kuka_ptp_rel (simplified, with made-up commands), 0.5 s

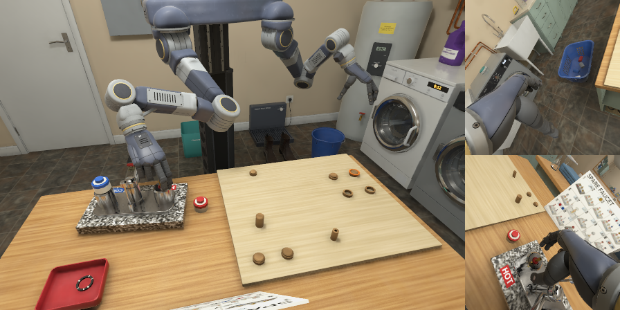R joints -12 57 78 106 -20 -110 -85, 432 -379 114, 0 0 -100, 97 23 0, 63, tips 15 8 125, 24 86 126, 6 86 125, -10 40 66, -21 39 59. L joints 99 48 -67 128 37 -101 35, 348 424 169, 0 0 -100, -80 -60 0, 96, tips 15 12 123, 21 -106 124, 4 -106 125, -13 -107 122, -28 -104 102. Torso joints 562. Base. Camera 1005 -417 539, -76 34 -55, 42 91 -2

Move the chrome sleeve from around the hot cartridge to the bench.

R: PTP_REL {A1 -1.63, A2 -3.30, A3 3.55, A4 -1.38, A5 3.41, A6 3.67, A7 -0.61}
R: GRIP(53.4)
R: SET_thumb({thumb_x 0.0, thumb_y 4.2, thumb_z 0.0})
R: SET_index({index_x 0.2, index_y -4.4, index_z 0.1})
R: SET_middle({middle_x 0.4, middle_y -6.6, middle_z 0.0})
